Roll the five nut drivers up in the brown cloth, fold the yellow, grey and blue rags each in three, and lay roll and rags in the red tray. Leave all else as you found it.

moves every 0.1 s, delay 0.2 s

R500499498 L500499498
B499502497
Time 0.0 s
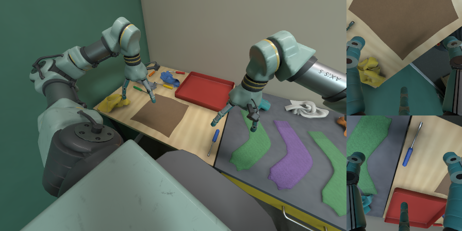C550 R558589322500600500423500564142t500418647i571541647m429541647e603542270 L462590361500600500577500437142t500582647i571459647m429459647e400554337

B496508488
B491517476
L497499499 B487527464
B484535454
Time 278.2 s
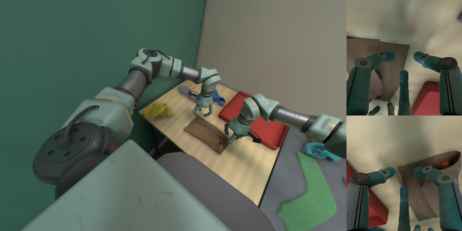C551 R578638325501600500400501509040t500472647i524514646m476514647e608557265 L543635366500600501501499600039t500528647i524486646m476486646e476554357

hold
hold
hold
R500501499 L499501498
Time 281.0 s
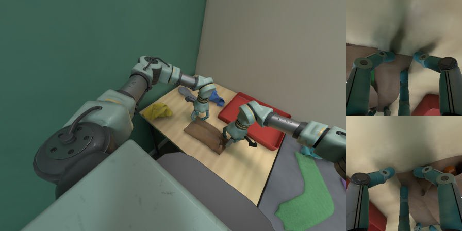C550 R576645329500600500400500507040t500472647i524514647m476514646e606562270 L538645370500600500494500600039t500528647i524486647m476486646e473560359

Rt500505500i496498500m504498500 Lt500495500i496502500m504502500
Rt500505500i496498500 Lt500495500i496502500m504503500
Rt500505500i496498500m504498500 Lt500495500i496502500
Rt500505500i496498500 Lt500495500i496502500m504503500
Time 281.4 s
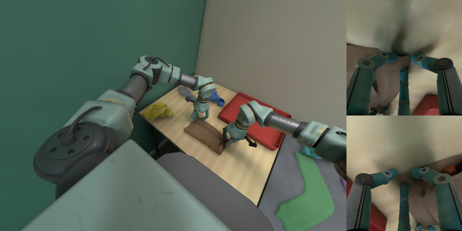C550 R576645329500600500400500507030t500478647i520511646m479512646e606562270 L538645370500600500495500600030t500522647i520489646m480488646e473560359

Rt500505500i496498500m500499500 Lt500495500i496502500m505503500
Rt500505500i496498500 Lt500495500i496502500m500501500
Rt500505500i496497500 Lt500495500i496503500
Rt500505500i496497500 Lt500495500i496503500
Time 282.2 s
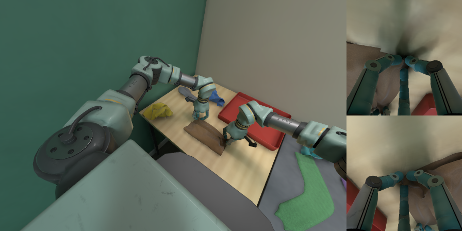C550 R576645329500600500400500507014t500490647i511507646m480511646e606562270 L538645370500600500495500600014t500510647i511494647m481489647e473560359

Rt500506500i496497500 Lt500494500i495503500
Rt500506500i496497500 Lt500497498i497503498m503501499
Rt500505499i495497500 L499502498t500492496i491506495m509505497
Ri494496499m500500499 Lt500488493i486509491m513507494
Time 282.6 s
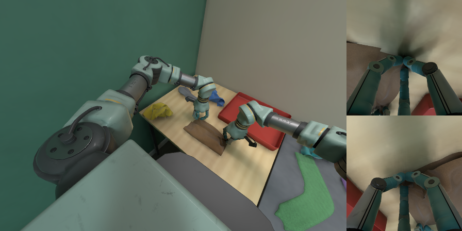C550 R580645329500600500400500510008t500495647i507505647m480511647e609563269 L543645371500600501497499600010t500506648i509494648m481489647e478560362

Ri494495499 Lt500486493i484510491m513507494
R500503499t500506497i495495497m505497498 Lt500487493
Rt500511494i490493493m510494496 Lm504503498
Rt500514492i486490489m514492494
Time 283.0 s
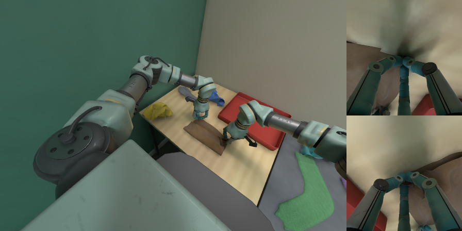C550 R580645329500600500401501510007t500496649i506505649m480512647e609562269 L543646371500600501497499600001t500505647i508493647m491495642e478560362

Rt500514492i485490490
Lm503501499
hold
hold
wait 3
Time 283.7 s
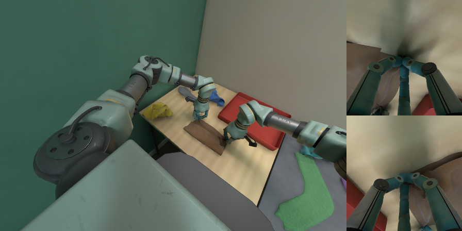C550 R580645329501600500401501510001t500497648i505506647m487508644e609563269 L543646371500600501497499600000t500504647i508493647m493496642e478560362

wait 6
R499499499 L499498498
R499496499 L500495497
R498493500 L500492496500501500500
R498490499501498501500 L500489495500502499500
R498488498504494503500 L499487494498506497500
R498489496506490505500 L498487495496510495500
R498490496507487506500 L498488496495513493500
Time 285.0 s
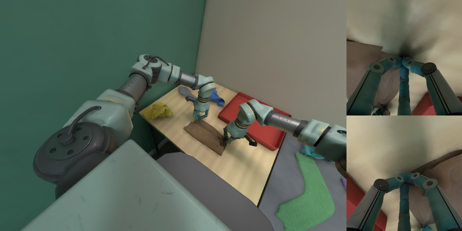C550 R576643329500600500400500507001t500498648i505507648m487508644e606561270 L538643369500600500495500600000t500504647i507492648m493496642e472559359

R498491496507486506500 L498489496494514492500
R498492496507486506500 L497490497495513493500
R499493496506488505500 L497491497495512493500
R499495497504493503500 L499494497497508496500
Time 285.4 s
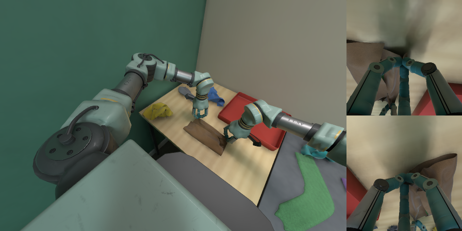C550 R575640329493600507400494492001t500498647i505507648m487508644e611560265 L538639367507600494510505599000t500504647i507492648m493496642e467558360

R500497498502497502500 L499497498
hold
L500498499
hold
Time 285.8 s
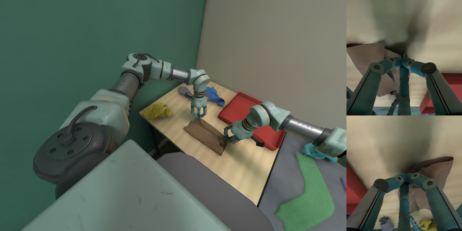C550 R574638328488599511402490481001t500498647i505507648m487508644e614561262 L537638367512599489521508597000t500504647i507492648m493496642e463558360

hold
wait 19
R500498498501499500500 L500498498500501499500
R499498497504494500500 L499498497500506496500
R499498496507489501500 L497498497499511493500
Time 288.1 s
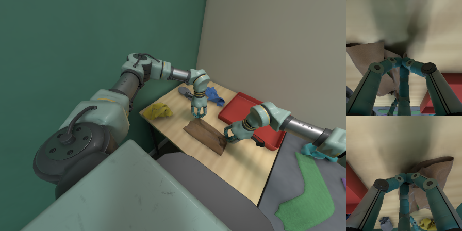C550 R574639328487599511402489481001t500498647i505507648m487508644e614561262 L537637367512599489521508597000t500504647i506492647m493496642e463558360

R498498495510484502500 L496497496498516490500
R499497495511482503500 L495497496498518489500
R498497495512481503500 L495497496498519488500
R498497495512481503500 L495497496498519488500i487512491
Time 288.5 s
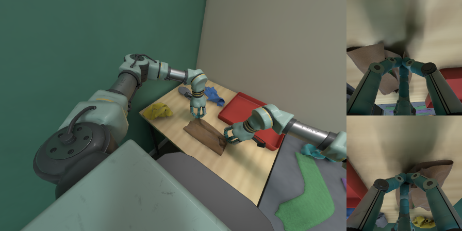C550 R574638328485597516405490470001t500498647i505507648m487507644e617562259 L537637366518597486532507594000t500504647i506492647m493495642e460559360

R498497495512481503500 L495497496498519488500
R499497495512481503500 L496497496498519488500
R499497495512481503500 L496497496498519489500
R499498495511481502500 L496497496499519489500
